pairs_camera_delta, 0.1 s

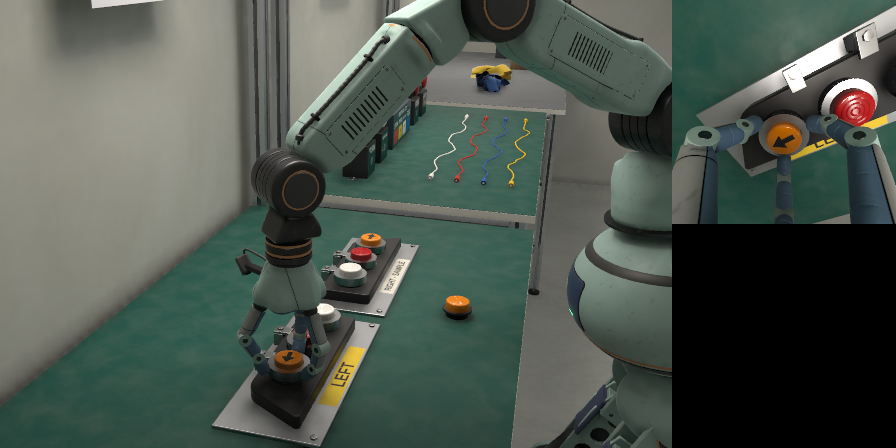R -61 184 1002, -1 94 35, 96 -9 28, 53, tips 0 -36 146, 31 18 146, -28 16 146. Base. Camera 1368, 1 -94 -34

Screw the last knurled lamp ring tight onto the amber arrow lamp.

position x=+0 y=+0 z=+0 rotation rx=+0.0 ry=+0.5 rz=+0.2 grip=-16 thumb thumb_x=+0 thumb_y=+16 thumb_z=-4 index index_x=-18 index_y=-11 index_z=-6 middle middle_x=+15 middle_y=-9 middle_z=-6
